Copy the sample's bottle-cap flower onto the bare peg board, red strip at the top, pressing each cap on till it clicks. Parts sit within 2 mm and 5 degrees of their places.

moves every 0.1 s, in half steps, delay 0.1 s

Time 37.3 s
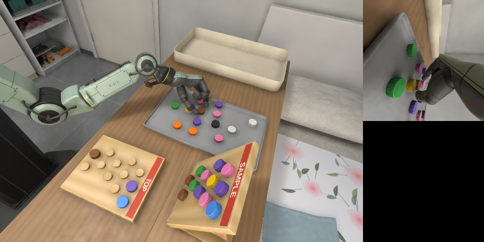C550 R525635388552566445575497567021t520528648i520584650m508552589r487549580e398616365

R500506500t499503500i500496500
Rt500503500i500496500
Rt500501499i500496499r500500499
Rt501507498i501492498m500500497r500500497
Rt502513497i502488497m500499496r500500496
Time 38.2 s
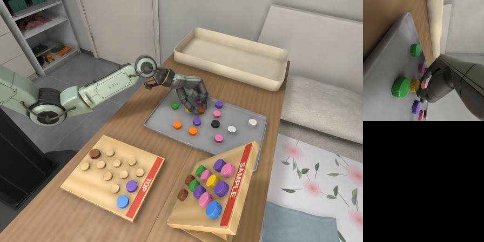C550 R525636388552565445574497567012t520534648i521578650m508552584r487549575e397616364

R449464464500516500500m500500496r500501497
R434468454500522500500m500500496r500501497
R426474447500526500500
R423480445498526499500m500501497r500501497
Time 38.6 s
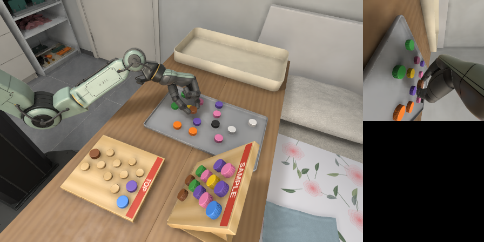C550 R516629382547566441580496560012t520534648i521578650m509552580r487549571e392619363

R421484444497526501500
R420488443499528502500
R420490443499528502500m500501499r500501499
R420494443499528502500
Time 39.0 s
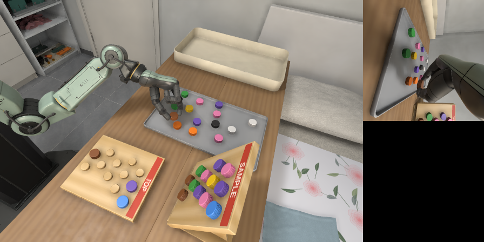C550 R499624370536566434590496544012t520534648i521578650m509553576r487550568e381624359

R420496443499528502500
R421496441497528501500
R421496441497528501500
R421498441499528502500
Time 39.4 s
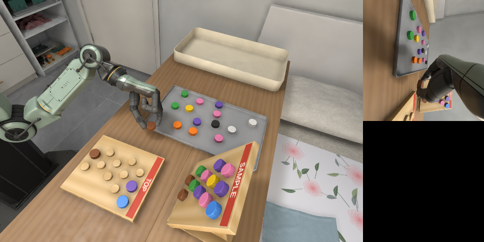C550 R478623355520566427597496523013t520534648i521578650m509554575r487551568e371627354

R421500441499528502500
R421504441499528502500
R421506441499528502500
R421506441497528501500
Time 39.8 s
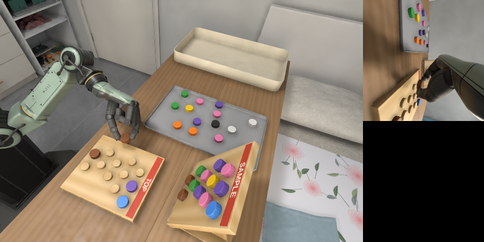C550 R459623342506566425600496504013t520534648i521578650m509554575r487551568e361629349

R422508442497528501500
R427514445499526502500
R435518452499522502500
R453516465499516502500
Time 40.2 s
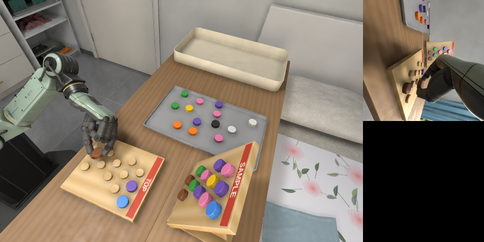C550 R442625330491566425599496484013t520534648i521578650m509554575r487551568e350629344

R472514480499510502500
R487512490
R495510497
hold
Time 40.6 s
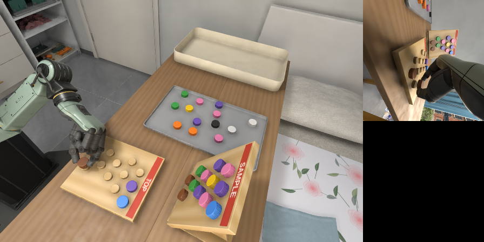C550 R434628324485566426597496476013t520534648i521578650m509554575r487551568e343629342

hold
hold
R501508498t501506499i501494499
R499516497t499500500i500499500
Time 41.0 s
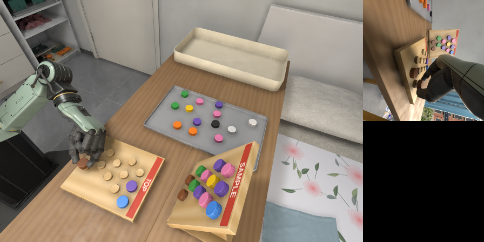C550 R434629324484565426597496476013t520534648i521578650m509554575r487551568e343629341

R498516499t500499500i500501500
R500514500
R500510500t500499500i500501500
Ri500501500
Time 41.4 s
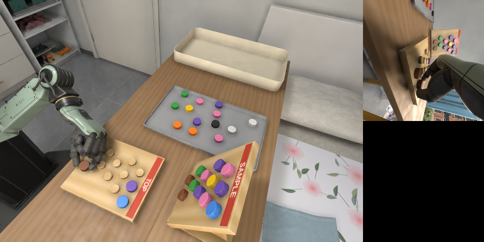C550 R434632324484565426597496476016t519532648i521580650m509554575r487551568e341629341

Rt500497500i499503500
R500496500t500498500
R503484499502500508500t500498500m500499504r500499503
R500474500503500515500m500499507r500498507
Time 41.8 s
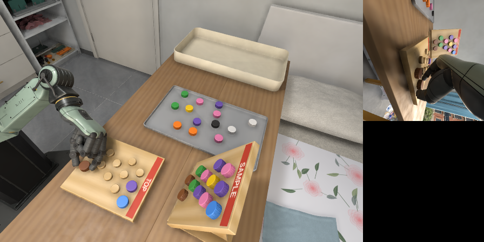C550 R434632324484565426597497476019t519530648i520583650m509554576r487551568e341629341

R484476507505500519500t500499500m499500508r500497508
R469484515504502521500m499500507r500499507
R470494513502502513500t500499500m500500506r500500505
R482504508m500499504r500500503
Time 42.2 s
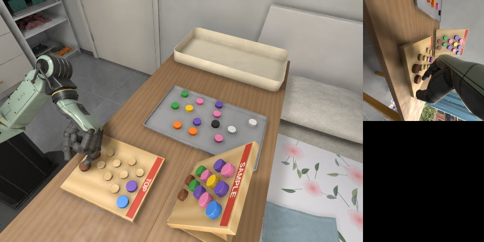C550 R430627326475565428597510476020t519529648i520584650m508553584r487548576e348629343

R492518502m500500503
R498526499r500500501
R500522500
Ri500501500m500500501
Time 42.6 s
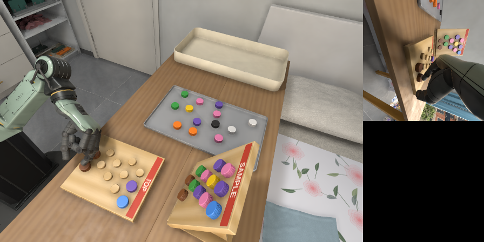C550 R428629327475565428596510475020t519529648i520583650m508552589r487549579e346629342

R498520499
R498520499
R498516499t501498501i500503501
R498502499i500504501
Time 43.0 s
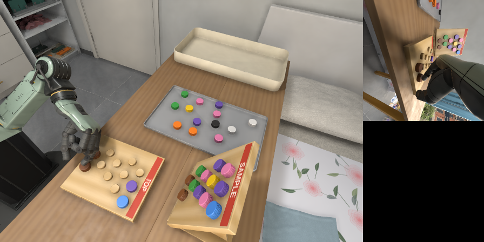C550 R428629327476564427596508475020t519529648i520583649m508552589r487549580e345629342

R505484503505498507500t500499500
R532472516503494504500
R562470533500490500500i499500500
R581480543499486497500i500499500
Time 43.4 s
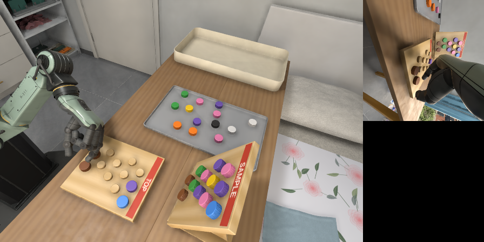C550 R433625329477565427597511478023t519527649i520587650m508552589r487549580e350630344

R590488548499484497500
R590492548500484496500
R590494548500484496500
R592496549498482495500
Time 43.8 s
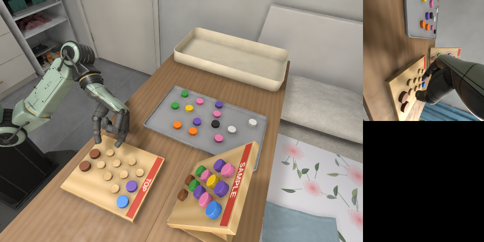C550 R450622338485565425599509488023t519527649i520586650m508552589r487549580e365628352

R592498549498482495500
R589500550501482494500
R590502548501482494500
R590502548500482496500
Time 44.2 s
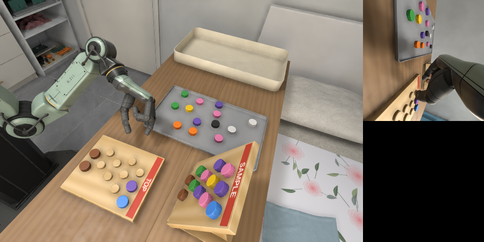C550 R474622350497564423600506501023t519527649i520586650m508552589r487549580e378625358

R592504549500482496500
R592504549499482493500
R590506548499482493500
R590506548501482494500
